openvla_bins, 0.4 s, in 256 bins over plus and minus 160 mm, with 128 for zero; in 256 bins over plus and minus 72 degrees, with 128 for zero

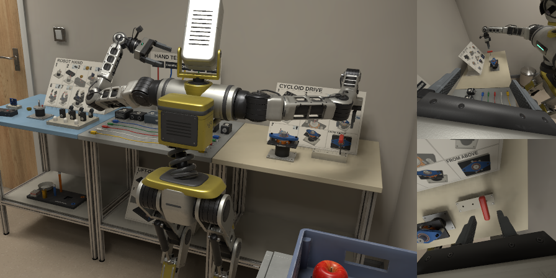R 585 -62 1767, -3 94 33, 94 15 -32, 46. L -197 -367 1830, 94 35 -4, -29 69 -66, 110. Base. Camera 704, 3 -94 -35

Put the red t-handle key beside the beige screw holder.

done
